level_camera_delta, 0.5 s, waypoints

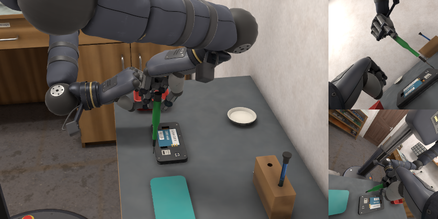R -12 459 708, -13 98 15, -93 -17 33, 0, tips 13 38 124, 20 62 126, 7 44 68, -10 41 60, -21 40 55. L -13 528 825, 86 49 15, -51 86 9, 0, tips 21 -44 81, 17 -48 124, 6 -44 74, -10 -40 66, -23 -38 60. Base. Camera 1489, 0 56 83, 100 1 0

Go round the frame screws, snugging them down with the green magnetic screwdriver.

R500500500t505521491i500478491m500501496r499501496l500501496 L500500500t500500500i500500501m500500501r500500500l500500500 B500500500
